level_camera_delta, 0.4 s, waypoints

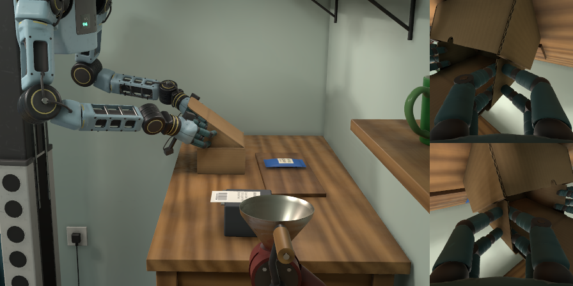R -15 408 1676, 73 37 57, -50 -29 82, 0, tips 18 -5 130, 19 11 132, -19 12 131, -19 -5 130. L -11 408 1879, 70 37 -62, 55 29 79, 0, tips 19 8 129, 19 -8 132, -19 -10 132, -19 7 130. Base. Camera 524, 0 25 97, 100 0 0

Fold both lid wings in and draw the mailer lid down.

R497496501502498500506t500496501i500505500m500505500r500496501 L501499499504493500500t500500501i500509495m500509496r500497499 B500500500
